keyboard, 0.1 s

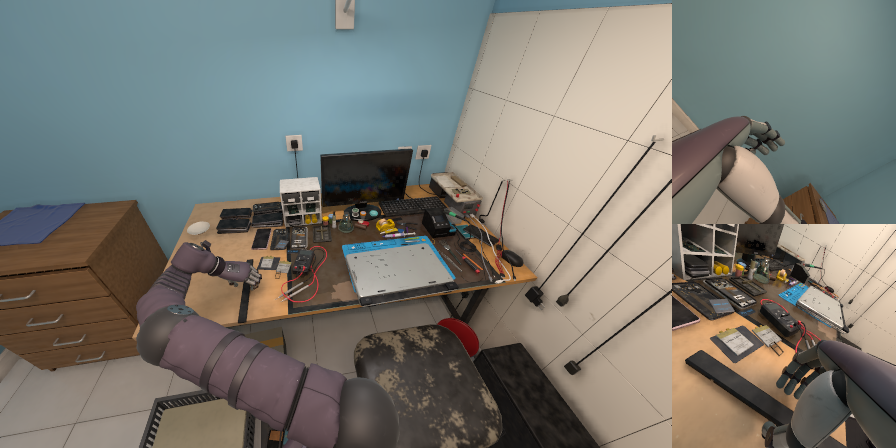R -344 767 623, -4 98 17, 97 0 24, 45, tips 15 12 139, 21 72 140, 4 71 140, -12 71 136, -27 74 121. L -683 509 -3, -60 -4 80, 80 -5 60, 114, tips 15 24 137, 21 -109 141, 4 -109 140, -13 -110 136, -28 -111 118. Camera 804, 0 61 79, 100 0 0

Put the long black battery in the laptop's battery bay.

R> d1 f5 x1 thumb 0 -3 0
